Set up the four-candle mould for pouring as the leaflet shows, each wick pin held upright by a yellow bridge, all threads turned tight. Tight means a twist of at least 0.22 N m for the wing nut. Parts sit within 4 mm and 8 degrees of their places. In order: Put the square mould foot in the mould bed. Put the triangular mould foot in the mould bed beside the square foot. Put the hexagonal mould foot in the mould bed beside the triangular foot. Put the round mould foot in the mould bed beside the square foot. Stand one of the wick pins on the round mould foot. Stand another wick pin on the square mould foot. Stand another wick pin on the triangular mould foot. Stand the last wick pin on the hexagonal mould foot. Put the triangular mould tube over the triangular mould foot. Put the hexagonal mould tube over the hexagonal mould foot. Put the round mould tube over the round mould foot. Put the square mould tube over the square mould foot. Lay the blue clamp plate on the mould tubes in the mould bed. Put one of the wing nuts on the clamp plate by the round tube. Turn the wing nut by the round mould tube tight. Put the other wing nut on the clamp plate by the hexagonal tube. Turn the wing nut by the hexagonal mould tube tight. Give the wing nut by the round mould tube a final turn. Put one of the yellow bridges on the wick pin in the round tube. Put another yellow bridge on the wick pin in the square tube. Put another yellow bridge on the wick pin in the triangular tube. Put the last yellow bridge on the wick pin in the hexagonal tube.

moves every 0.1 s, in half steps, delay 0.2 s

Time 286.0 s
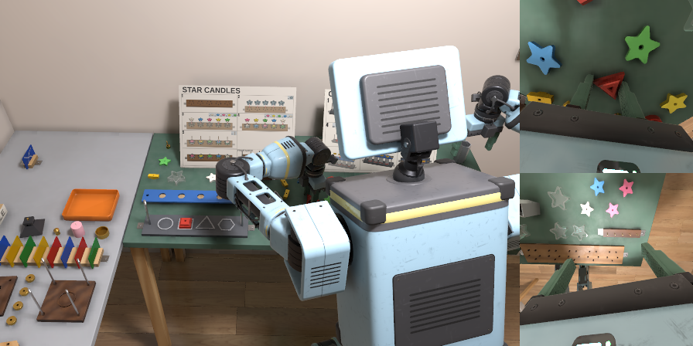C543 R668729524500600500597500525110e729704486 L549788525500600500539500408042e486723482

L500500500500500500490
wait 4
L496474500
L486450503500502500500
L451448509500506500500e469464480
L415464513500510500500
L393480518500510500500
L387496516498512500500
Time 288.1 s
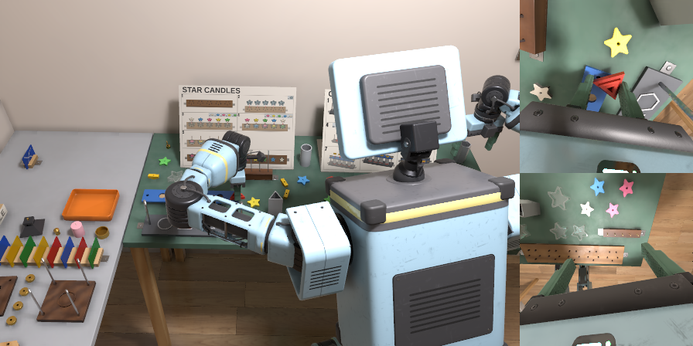C543 R668730524500600500597500525110e729704486 L484778517500600500512500401042e458715448

L425500416500512500500
L430502422498512500500
L451516447
L475528473500504500500
L492522492
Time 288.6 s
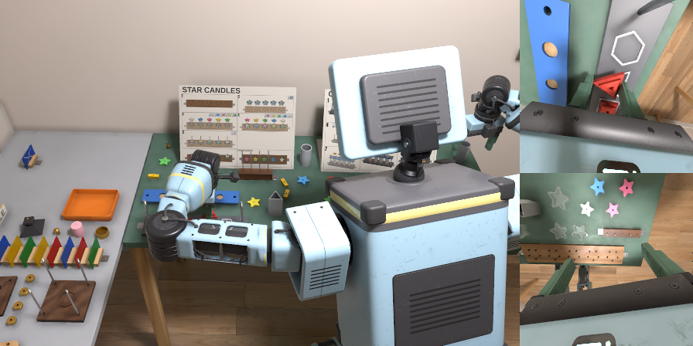C543 R668729523500600500597500525110e729704486 L464778496500600500501500400042e451714422

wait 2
L500500500
L500504500
L500508500
L500510500500498502500
L500510500
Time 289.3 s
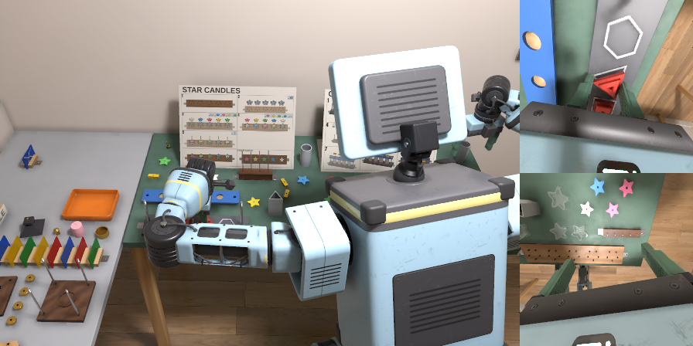C543 R668729524500600500597500525110e729704486 L462782494500600501500501400042e451715419

L500510500
L500510500
L500510500
L500510500
L500508500
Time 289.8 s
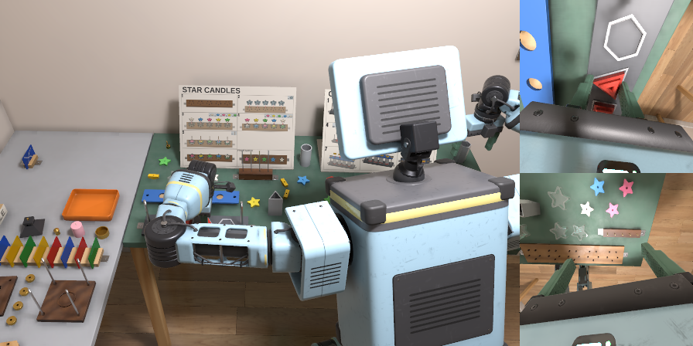C543 R668729524500600500597500525110e729704486 L462785494499600501501501400042e451716419

L500508500500500500500
hold
L500500500
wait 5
L500502500500500500510
L498502500500500500509
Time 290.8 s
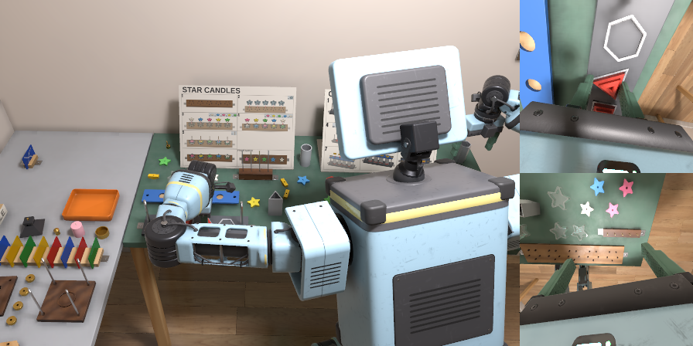C543 R668729524500600500597500525110e729704486 L462785494499600500501500400042e451716419

hold
L500500500
L500490498
L500474500
L502458502
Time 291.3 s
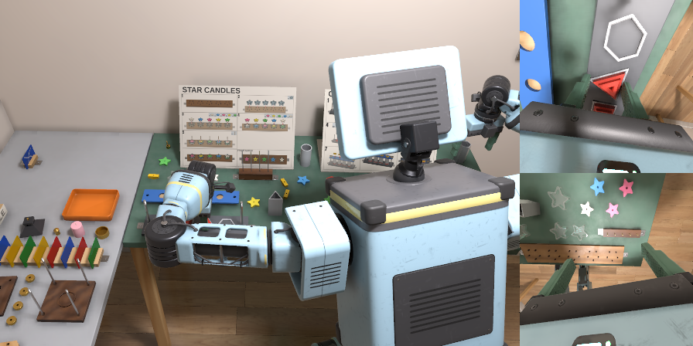C543 R668729524500600500597500525110e729704486 L462785494500600500501500400051e451716419

L504446504
L519440515500492500500
L548436537500478500500
L577450556498466500504
L594474569500460500500e515492591
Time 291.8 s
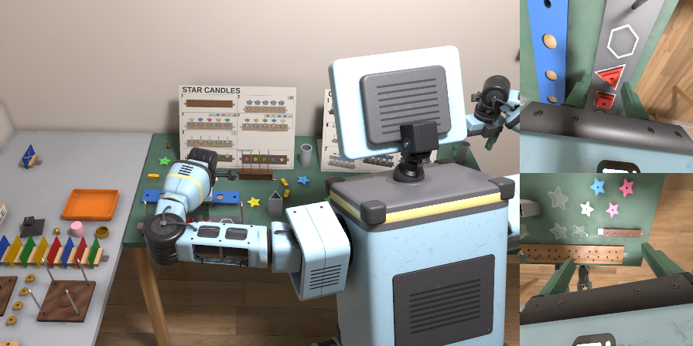C543 R668729523500600500597500525110e729704486 L465772496500600501505501400051e451714419

L600494574500456500500e523494597
L602498574500454500500e532498604
L606498572500454498500e540502604
L608500570500456498500e548502603
L609498564500456500500e555500597
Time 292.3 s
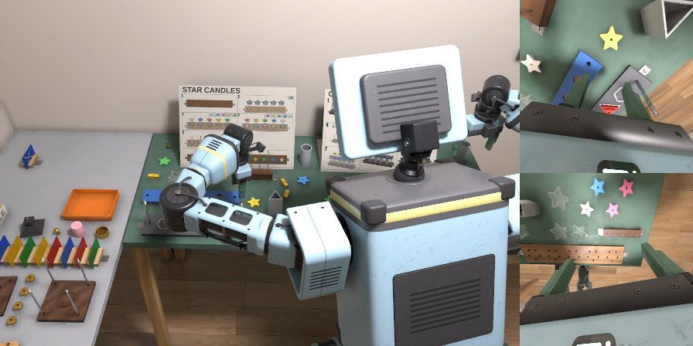C543 R668729524500600500597500525110e729703486 L490767515499600500543500410055e456712443

L611496560502454500500e561498592
L615496555502454500500e565500584
L617496551502454500500e574500582
L620498545500454500500e580500577
L620498539500454498500e582500569
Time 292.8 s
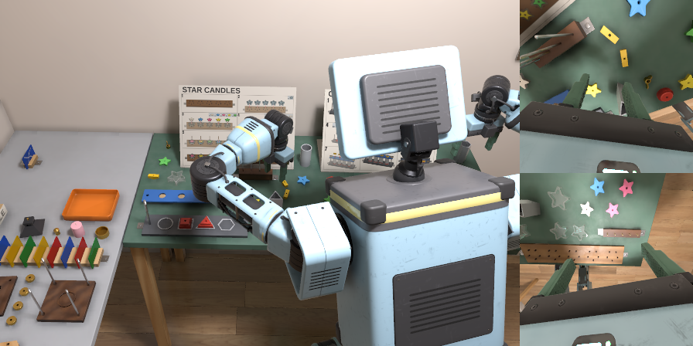C543 R668729524500600500597500525110e729704486 L521766532499600500576500436055e471712469

L620496537502454498500e591498565
L620498535502456500500e597498559
L620498533502456500500e599498552
L616498531502458498500e604498546
L591506525500468498500
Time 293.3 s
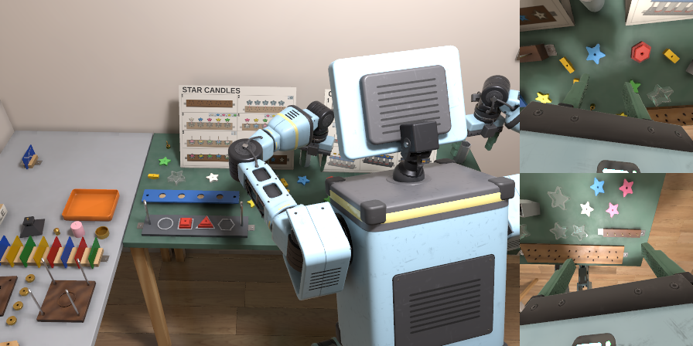C543 R668729524500600500597500525110e729704486 L553765542499600500596500473055e495712488

L553518515500480500500
L520524505
L506512502502498498500
hold
hold
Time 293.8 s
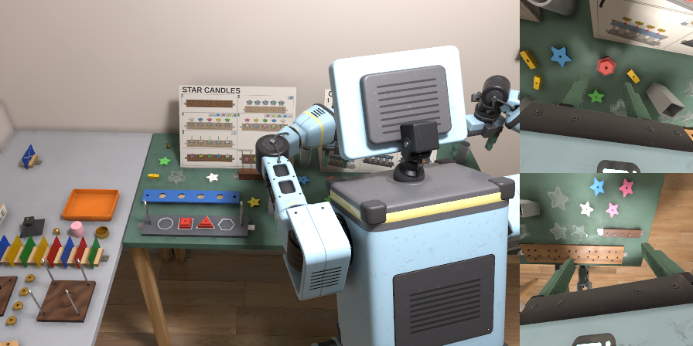C543 R668729524500600500597500525110e729704486 L570769547499600499600500494055e514713495

L498526500500500500500
L496554502500498502500
L496572502
L500572502
L500562500
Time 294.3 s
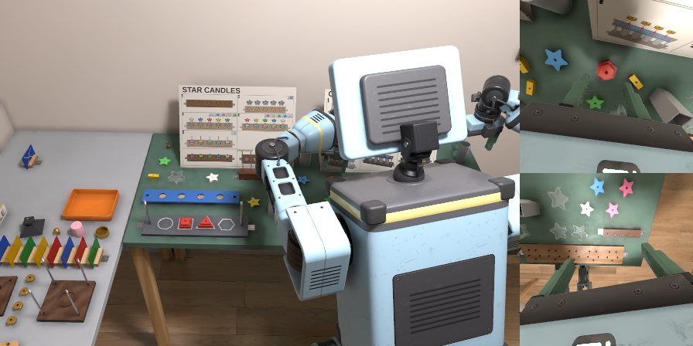C543 R668729524500600500597500525110e729704486 L570776547499600500600501495055e514717495

L500544500e502516498
L500522500
hold
L500500500
L500500500500500500460
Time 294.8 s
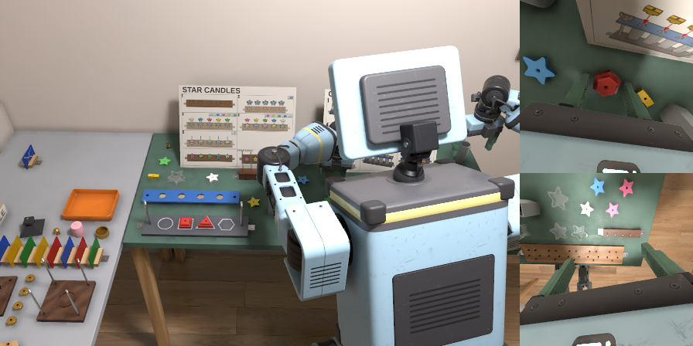C543 R668729524500600500597500525110e729704486 L570788547499600500600501495055e515724495

L500500500500500500460
L500500500500500500460
L500500500500500500460
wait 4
L498476498
L490452493500496500500
